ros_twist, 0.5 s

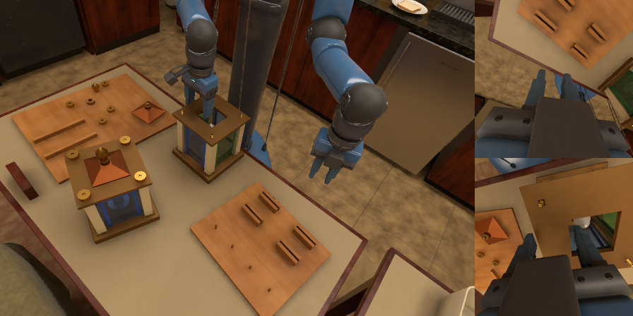R 391 -5 175, 0 0 -100, 34 94 0, 64. L 502 379 219, 0 0 -100, 1 -100 0, 28. Base. Camera 992 280 765, -62 -14 -77, -37 92 13

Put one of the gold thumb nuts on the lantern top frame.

right_twist: {linear: {x: 0.005, y: -0.021, z: 0.091}, angular: {x: 0.00, y: 0.00, z: 0.00}}
right_gripper: {position: 0.064}
left_twist: {linear: {x: 0.000, y: 0.000, z: 0.000}, angular: {x: 0.00, y: 0.00, z: 0.00}}
left_gripper: {position: 0.028}
cmd_vel: {linear: {x: 0.000, y: 0.000}, angular: {z: 0.000}}
